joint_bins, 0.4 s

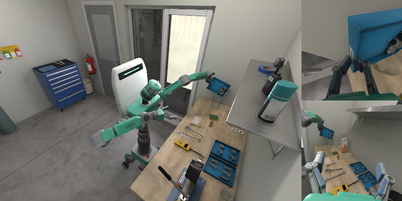R joints 157 60 64 128 102 15 29, 404 -122 1355, 56 83 -7, 83 -55 6, 116. L joints 139 10 -68 71 21 -43 19, 431 833 1199, 10 66 -74, 99 -16 -1, 4. Torso joints 264. Base. Camera 743 -861 2036, -48 66 -58, 81 59 0

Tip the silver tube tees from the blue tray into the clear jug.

128 128 128 128 128 128 128 255 144 126 135 152 141 142 134 0 128 128 128 128
